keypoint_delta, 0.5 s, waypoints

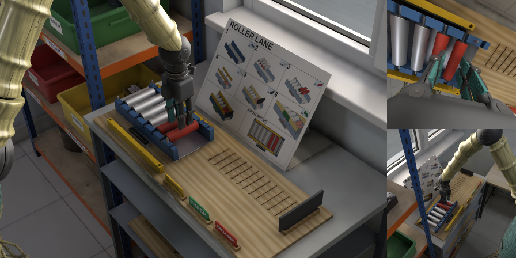R -89 1031 1328, 0 100 0, 66 0 -75, 33. Camera 1128, -3 63 78, 100 5 0

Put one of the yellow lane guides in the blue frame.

R499482568512500463490500536
